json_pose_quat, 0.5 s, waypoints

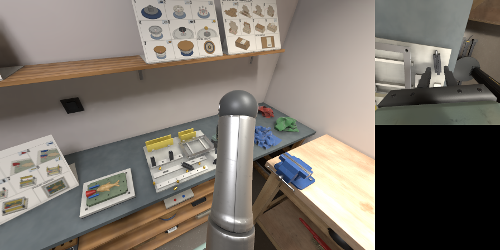R 477 -306 940, 0 0 -100, -97 -24 0, 32. Base. Camera 12 114 1604, 73 -33 -60, -41 -91 0
{"arm": {"position": [0.477, -0.306, 0.940], "rotation": [0.000, -0.786, 0.618, -0.001], "gripper": 0.032}, "base": [0.000, 0.000, 0.000]}

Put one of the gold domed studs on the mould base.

{"arm": {"position": [0.479, -0.295, 0.947], "rotation": [0.000, -0.791, 0.612, -0.001]}}
